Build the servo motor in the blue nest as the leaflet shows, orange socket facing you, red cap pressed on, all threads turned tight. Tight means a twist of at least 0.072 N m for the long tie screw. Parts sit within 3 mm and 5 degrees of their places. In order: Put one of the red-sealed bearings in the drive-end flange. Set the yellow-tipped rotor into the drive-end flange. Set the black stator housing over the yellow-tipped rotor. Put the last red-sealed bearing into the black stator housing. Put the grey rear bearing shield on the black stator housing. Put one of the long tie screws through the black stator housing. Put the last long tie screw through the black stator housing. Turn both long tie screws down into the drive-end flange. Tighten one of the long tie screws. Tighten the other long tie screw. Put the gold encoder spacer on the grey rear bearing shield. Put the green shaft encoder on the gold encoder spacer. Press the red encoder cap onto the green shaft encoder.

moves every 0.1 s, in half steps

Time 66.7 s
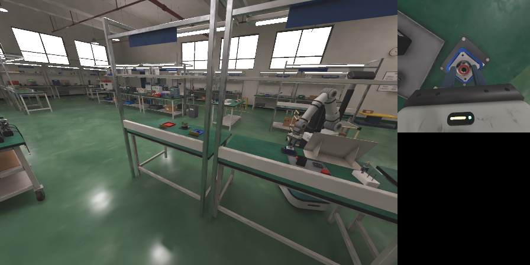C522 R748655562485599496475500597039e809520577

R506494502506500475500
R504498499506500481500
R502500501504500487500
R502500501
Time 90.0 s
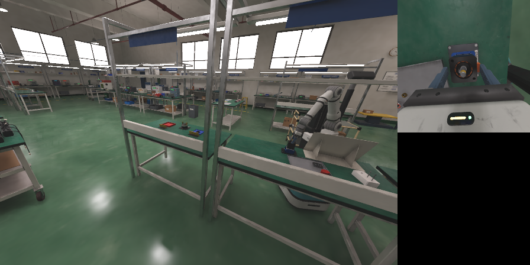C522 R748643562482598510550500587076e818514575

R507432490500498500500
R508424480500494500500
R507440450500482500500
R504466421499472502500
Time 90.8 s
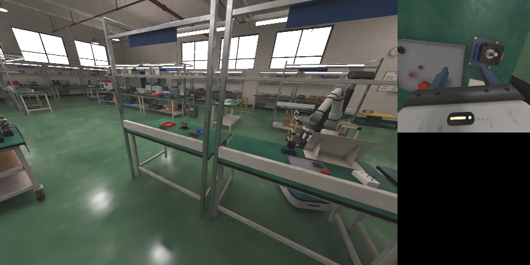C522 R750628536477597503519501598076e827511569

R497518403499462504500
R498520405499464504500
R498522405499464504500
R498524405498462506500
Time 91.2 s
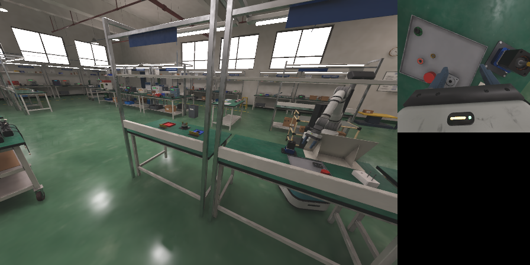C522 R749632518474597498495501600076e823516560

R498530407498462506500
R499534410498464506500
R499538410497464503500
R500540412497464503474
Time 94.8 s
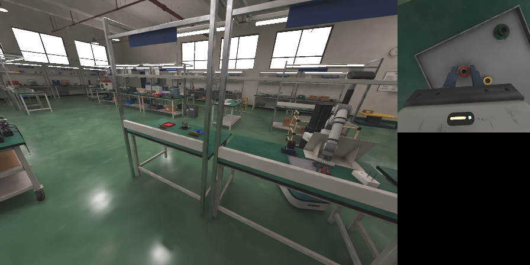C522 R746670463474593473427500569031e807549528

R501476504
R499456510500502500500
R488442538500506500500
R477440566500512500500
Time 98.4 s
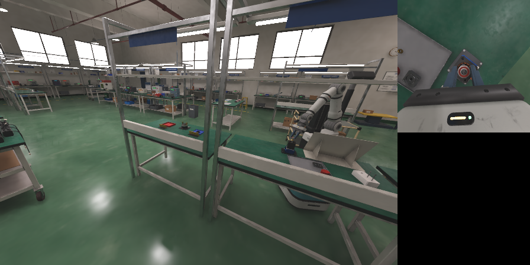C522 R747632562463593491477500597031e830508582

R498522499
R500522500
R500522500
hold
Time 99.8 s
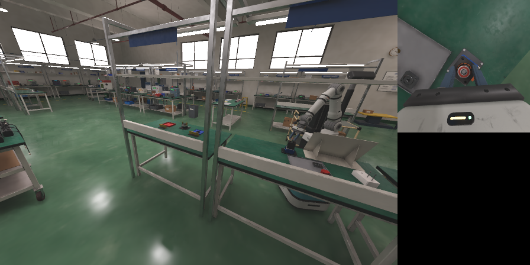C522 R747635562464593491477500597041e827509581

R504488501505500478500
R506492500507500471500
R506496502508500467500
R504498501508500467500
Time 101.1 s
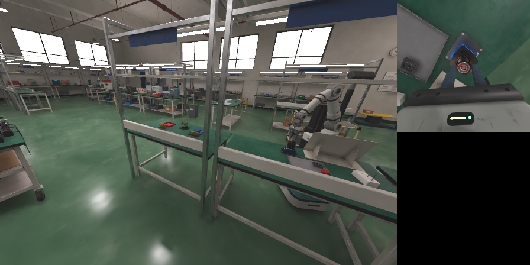C522 R748633562500600500477500597038e818513579

hold
hold
hold
R500508500
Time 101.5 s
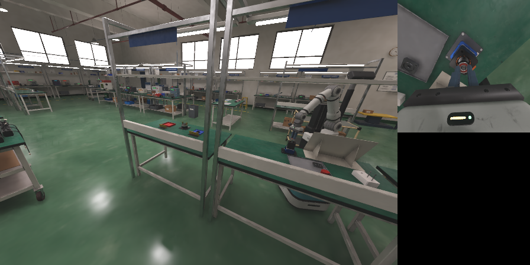C522 R748633562500600500477500597016e818513579

R500520500
R500530500
R500538500
R500548500
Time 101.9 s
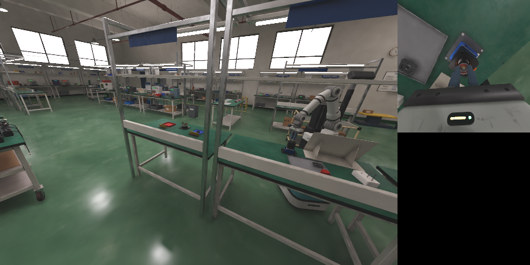C522 R748637562499600500477500597016e816515578

R500550500
R500544500
R500536500
R500540500
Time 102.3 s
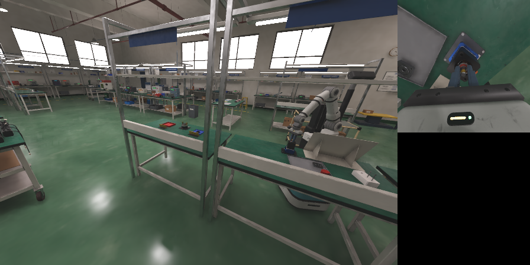C522 R748641562499600499477500597016e813516578

hold
hold
R494502498
hold
hold
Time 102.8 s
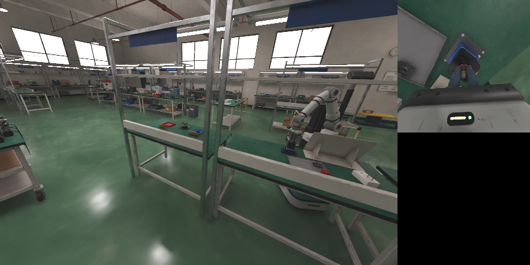C522 R747641562500600500477500597016e813517578

hold
hold
hold
R502480501
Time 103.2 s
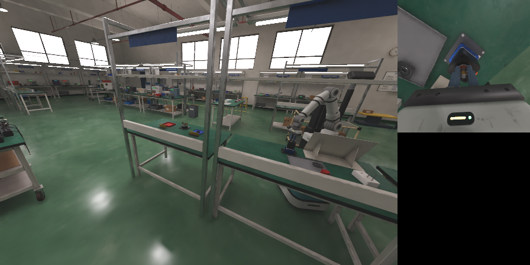C522 R747641562500600500477500597016e813517578

R505456497500498500500
R512440476499492502500
R521444452499484504500
R532464424496476505500
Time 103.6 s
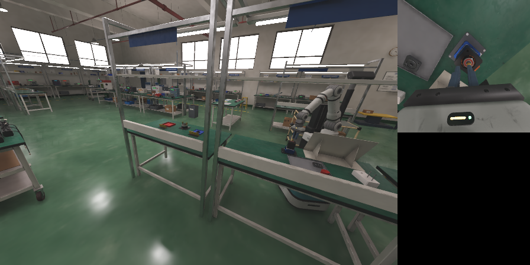C522 R750630557498600499471500596016e821512578

R539484408496470505500
R542496400496466505500
R542502398496466505500
R544508399496466507500
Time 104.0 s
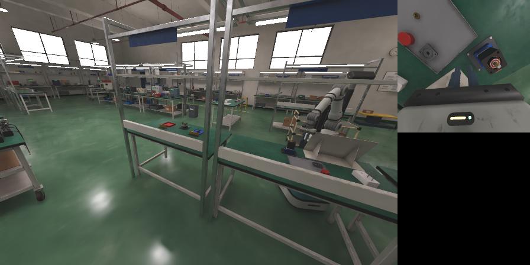C522 R759629536495600496449501586016e827510571

R544516401496466507500
R541526402494466506500
R538536405494466505540
R536550411494468505540
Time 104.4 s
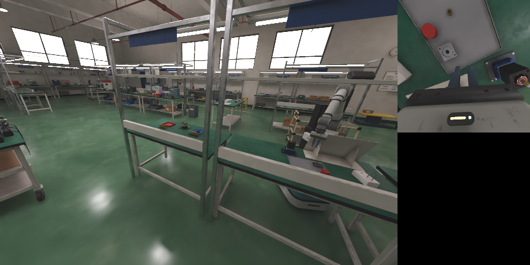C522 R768634515491599491429500571016e828512562

R532562418494468505540
R524574438494472505540
R513582458494476505540
R507576477495482503540
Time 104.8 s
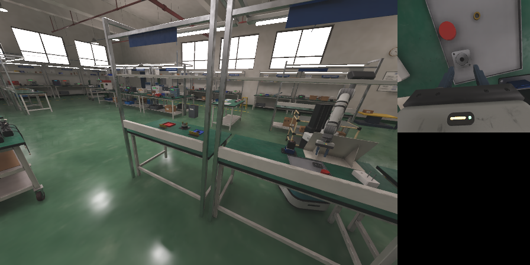C522 R773649501491599486416500554051e823519551

R502562488497488501535
R501542496497494501500
R500524500
R499510502500498500500
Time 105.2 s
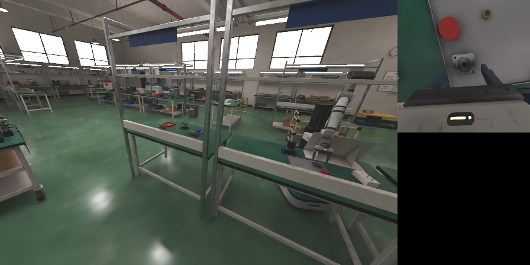C522 R774659499491598484413500549082e818524546

hold
hold
hold
hold
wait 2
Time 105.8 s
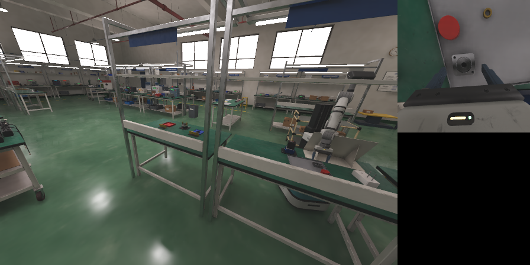C522 R774659499491598484412500548086e818525546

R500516500
R500534500498498499500
R499544497
R497542495
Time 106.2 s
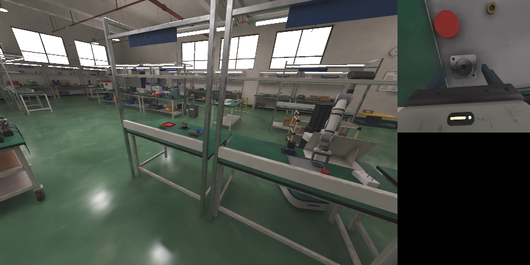C522 R773667499491598483412500548086e815528543

R497530495
R499518497
R499508497
hold
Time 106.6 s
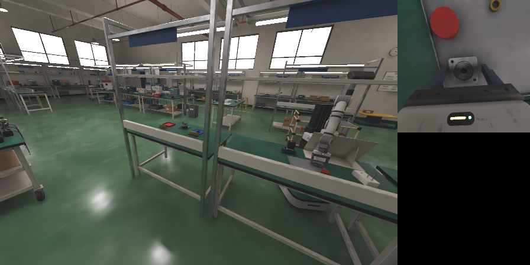C522 R773670498491598483412500548086e813531541

hold
hold
R499498502500500500460
R500498500500500500460
R500500500500500500460
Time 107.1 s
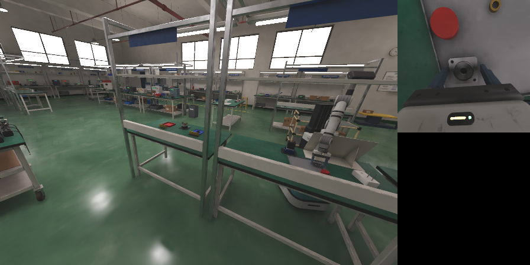C522 R773670498491598483412500548074e813531541

R500500500500500500460
R500500500500500500460
R500500500500500500490
R500496500500500500490
R499478502500500500490
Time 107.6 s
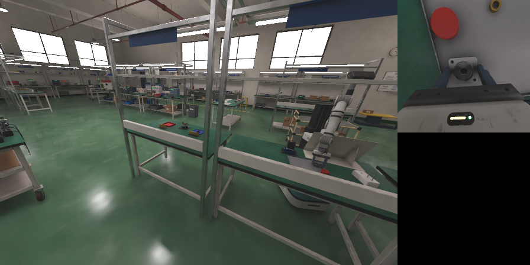C522 R773670498491598483412500548066e813531541

R499454504500502500500
R491430510500508500500
R482418517500516500500
R470428528501526498500
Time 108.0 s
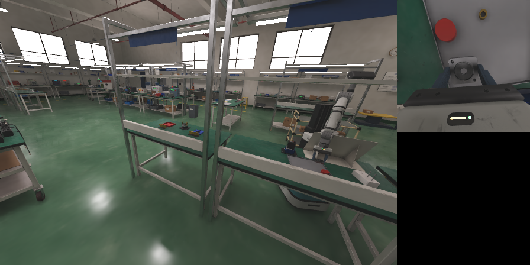C522 R772659500490598484414500551066e818524548

R461444536503534499500
R457456537503536499500
R459462537503536499500
R460464540501536498500
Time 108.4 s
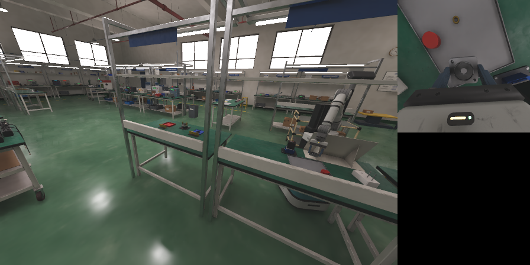C522 R764647507488599487429500571066e820519554

R460464542500538500500
R463466543500538500500
R467468544502536501500
R469470545500536500500
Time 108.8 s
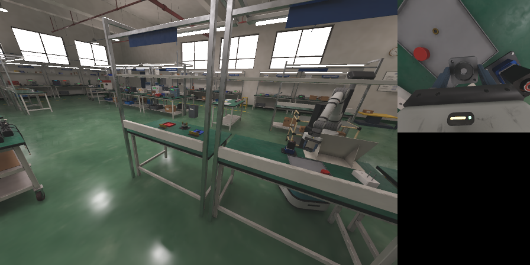C522 R754639517485599492454500589066e820517560

R471470545500536500500
R472472548500536500500
R474474549500536500500
R480476550500538500500
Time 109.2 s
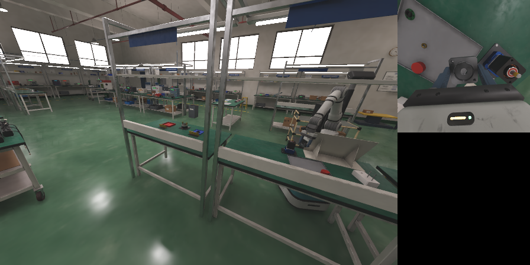C522 R748633528484599496480501598066e821515565

R485478554502536501500
R490482558502536501500
R494486561500536500500
R499490563500536500500
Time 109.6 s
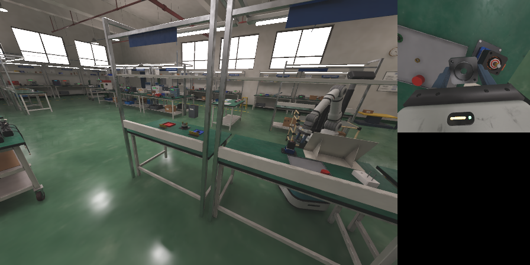C522 R746630540483599501507501600066e822513570

R504492566500536500500
R508494568502538501500
R508494568501536503500
R508496561501534503500
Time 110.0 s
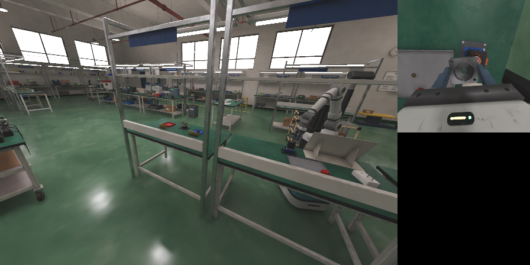C522 R747628552483598505531500595066e825510576

R506500554500530500500
R504508535500522500500
R502512515500512500500
R501508504
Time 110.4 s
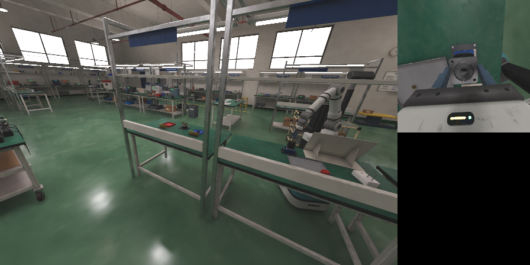C522 R748629562484598508549501587066e825510578

R500502500502502501500
hold
R500498500500500500500
hold
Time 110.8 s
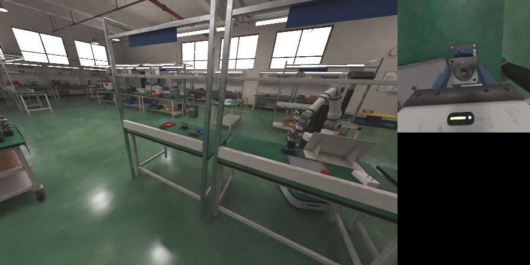C522 R748630562484598509550500586066e825510578

hold
hold
R501516498
R501532498
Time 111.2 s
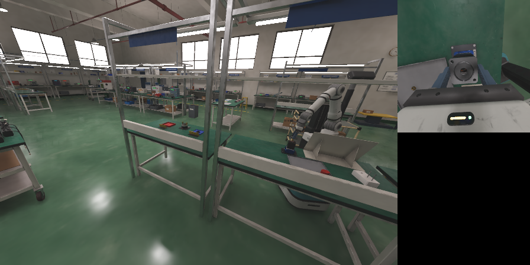C522 R748631562484598509550501587066e824510578

R500540500500498500500
R500536500
R500530500
R500524500
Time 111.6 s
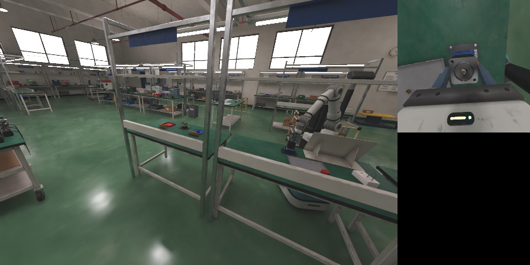C522 R748638562484598509549500587066e819513576

R500518500
R502514501
hold
hold
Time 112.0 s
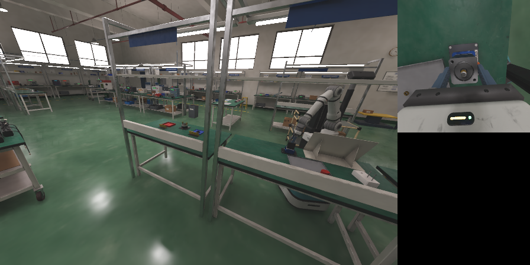C522 R748641562484598509549500587066e818514576

R500504500
R500502500500500500510
hold
hold
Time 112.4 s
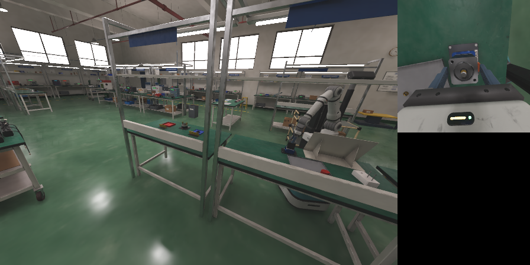C522 R748642562484598509549500587076e817514576

hold
R502494501
R504476495500498500500
R507458483498494499500
